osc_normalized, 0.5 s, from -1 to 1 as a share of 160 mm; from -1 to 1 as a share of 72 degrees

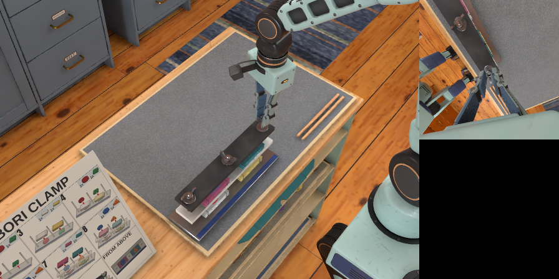R 409 -22 174, 0 0 -100, 97 -24 0, 16. Base. Camera -1 648 1064, 40 -47 -79, -75 -66 0

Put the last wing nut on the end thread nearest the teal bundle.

[0.000, -0.001, -0.114, 0.000, 0.000, 0.000, 1.00, 0.000, 0.000, 0.000]
